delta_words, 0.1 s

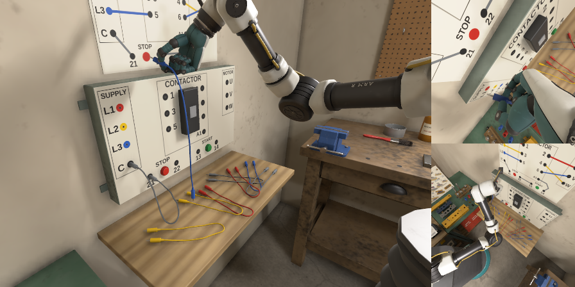R -146 54 616, -81 39 -44, -4 71 70, 0, tips 19 38 105, 18 60 107, 6 45 63, -10 42 56, -22 41 51. Base. Camera 549, -1 41 91, 100 2 0

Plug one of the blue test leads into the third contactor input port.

R left 6 down 12 near 41 tipnear 6 ccw 7 tipleft 1t501512492i502488493m500500500r500500500l500500500 B500500500
